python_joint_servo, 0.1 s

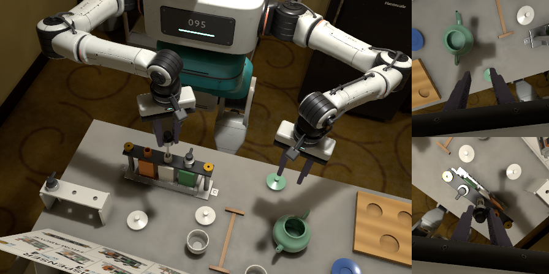R joints 102 13 -84 90 -78 99 -130, 430 -9 210, 0 0 -100, 47 -88 0, 31. L joints 99 62 -86 104 98 -101 -151, 440 320 182, 0 0 -100, -24 -97 0, 42. Torso joints 328. Base. Camera 1049 179 1110, -58 -8 -81, -21 98 5
right.servo_j([1.782, 0.233, -1.463, 1.568, -1.365, 1.727, -2.275])
right.gripper.move(0.031)
left.servo_j([1.735, 1.084, -1.497, 1.813, 1.702, -1.762, -2.636])
left.gripper.move(0.042)
torso.move(0.328)
base.move(0.000, 0.000, 0.000)

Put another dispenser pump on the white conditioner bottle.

right.servo_j([1.715, 0.247, -1.507, 1.613, -1.429, 1.664, -2.258])
right.gripper.move(0.000)
